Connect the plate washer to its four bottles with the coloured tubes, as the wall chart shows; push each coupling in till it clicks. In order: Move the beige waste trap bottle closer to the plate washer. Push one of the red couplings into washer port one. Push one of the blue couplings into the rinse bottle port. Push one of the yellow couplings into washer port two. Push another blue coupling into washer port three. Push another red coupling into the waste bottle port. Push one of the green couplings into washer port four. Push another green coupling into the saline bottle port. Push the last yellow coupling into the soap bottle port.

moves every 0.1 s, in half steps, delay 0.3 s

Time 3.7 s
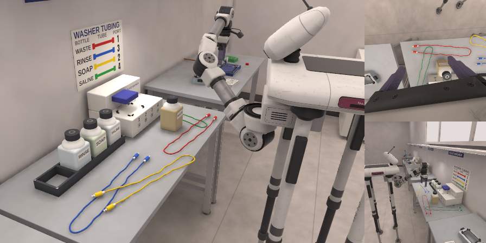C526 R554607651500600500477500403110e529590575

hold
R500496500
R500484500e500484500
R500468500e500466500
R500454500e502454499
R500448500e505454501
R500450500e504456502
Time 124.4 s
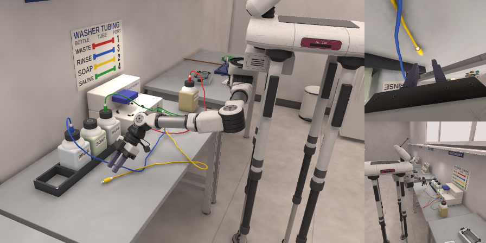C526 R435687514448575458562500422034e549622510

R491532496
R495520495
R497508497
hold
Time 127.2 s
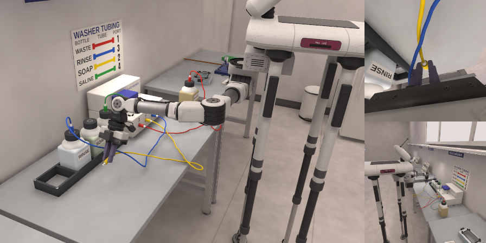C526 R434673515481592465589500454016e532615516

R504454505523472492500
R502452506523472494500
R502452506524470495500
R502452506526470495500e485480513
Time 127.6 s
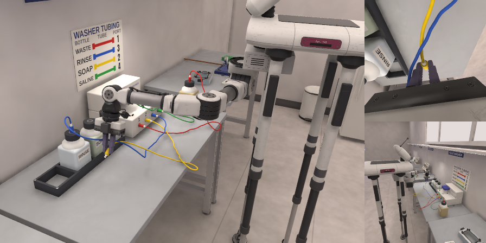C526 R435663516494597478597500474016e528612519

R500454506526472497500
R496458509525472499500
R492466517523472500500
R484474525523470502500
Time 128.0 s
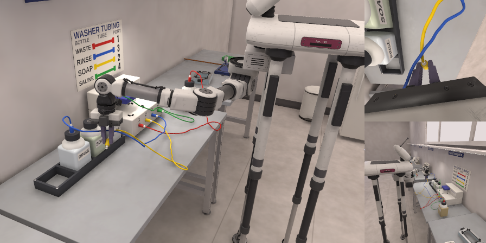C526 R435653517500600496600500495016e524608522

R478484531526470503500
R471492537526472503500
R468496540524472506500
R464498541522470506500
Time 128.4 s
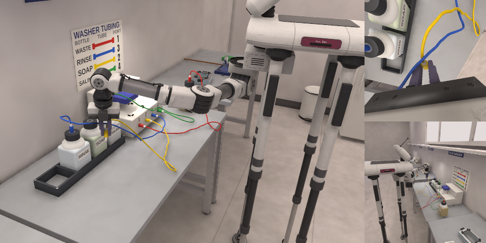C526 R431647523497599516598500519016e521609524

R464498541523470508500e497516503
R464498541524472510500e504516499
R464498541524472512500
R463496539522470513500
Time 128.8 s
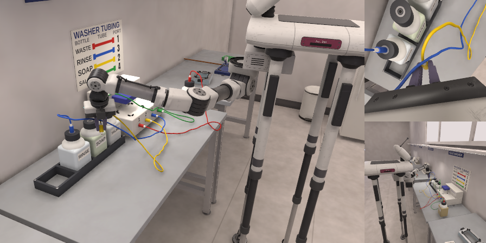C526 R424646530489595529593500537016e518612526

R463496539522470513500
R463496539521472515500
R463494537521472515500
R463490537519472517500
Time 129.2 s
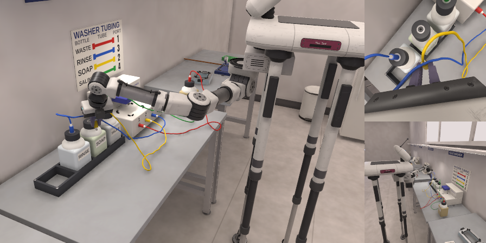C526 R417646539473588539583500556016e519617525

R464488535517472518500
R465484531517472518500
R468486528515474517500
R475492523512478513500e513516494
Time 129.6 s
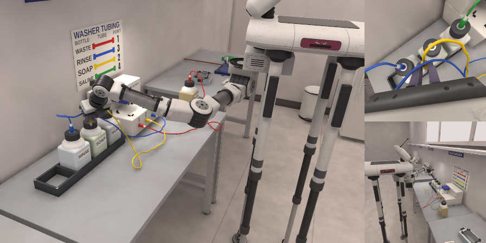C526 R408644547452577543567500574016e522624523

R482500517507484510500
R490504509504492507500
R497508503503496503500
R498504501
